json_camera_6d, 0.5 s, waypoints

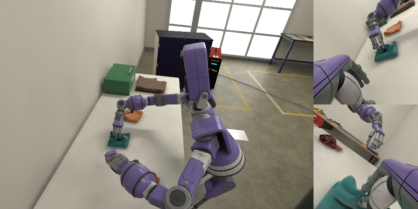R -259 216 1346, -10 98 16, -1 16 -99, 3, tips 16 34 124, 22 54 127, 3 51 128, -13 47 121. L -226 319 1044, -18 71 68, 43 68 -60, 36, tips 15 -21 124, 21 -73 126, 4 -73 125, -13 -73 122. Base. Camera 991, 9 -83 -54
{"right": {"position": [-0.259, 0.216, 1.346], "rotation": [0.995, 0.101, 0.002, -0.014, 0.159, -0.987], "gripper": 0.003, "thumb": [0.016, 0.034, 0.124], "index": [0.022, 0.054, 0.127], "middle": [0.003, 0.051, 0.128], "ring": [-0.013, 0.047, 0.121]}, "left": {"position": [-0.226, 0.319, 1.044], "rotation": [0.885, -0.181, 0.428, 0.427, 0.680, -0.596], "gripper": 0.036, "thumb": [0.015, -0.021, 0.124], "index": [0.021, -0.073, 0.126], "middle": [0.004, -0.073, 0.125], "ring": [-0.013, -0.073, 0.122]}, "base": [0.000, 0.000, 0.000]}

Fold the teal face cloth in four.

{"right": {"position": [-0.260, 0.225, 1.365], "rotation": [0.995, 0.100, 0.001, -0.014, 0.158, -0.987], "gripper": 0.000, "thumb": [0.020, 0.068, 0.107], "index": [0.019, 0.027, 0.114], "middle": [0.005, 0.035, 0.119], "ring": [-0.013, 0.047, 0.121]}, "left": {"position": [-0.226, 0.319, 1.044], "rotation": [0.886, -0.181, 0.428, 0.427, 0.680, -0.596], "gripper": 0.036, "thumb": [0.015, -0.021, 0.124], "index": [0.020, -0.073, 0.126], "middle": [0.004, -0.074, 0.125], "ring": [-0.013, -0.073, 0.122]}, "base": [0.000, 0.000, 0.000]}
